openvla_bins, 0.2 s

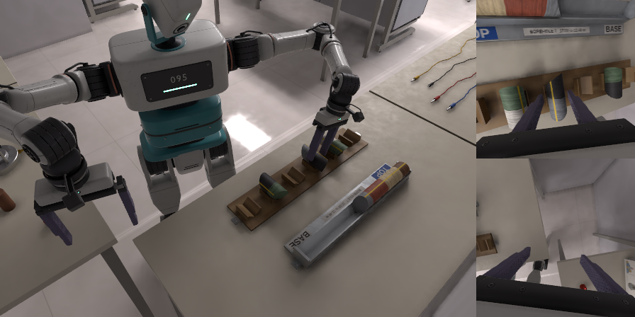R -297 151 718, 3 69 72, -94 26 -22, 128. L 270 -16 1133, -20 79 58, -75 25 -61, 62. Base. Camera 874, -3 -69 -72

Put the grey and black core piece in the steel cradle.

128 128 128 128 128 128 255 126 133 132 129 127 128 123 128 128 128
